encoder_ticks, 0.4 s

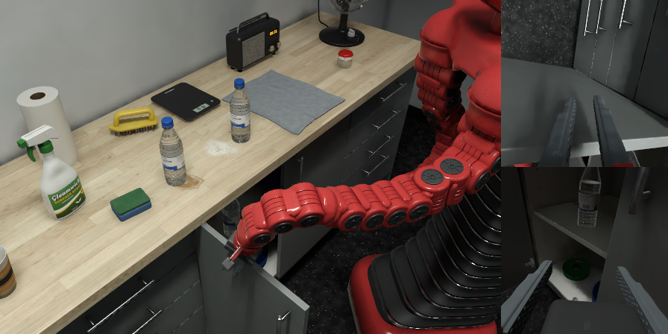R joints -30 -11 -9 26 -100 -9 94, 448 -94 607, 95 -3 -32, -3 -100 -1, 80. L joints 32 27 -9 8 13 -33 -132, 763 311 843, 30 -19 -94, 81 -47 35, 22. Torso joints 559. Camera 733 1032 1797, -3 -76 -64, -100 4 -1
1704,1923,1950,2347,909,1950,3118,80,2413,2355,1950,2137,2192,1675,544,22,559

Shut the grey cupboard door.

1671,1914,1971,2348,892,1943,3187,80,2413,2346,1947,2148,2184,1670,547,10,559
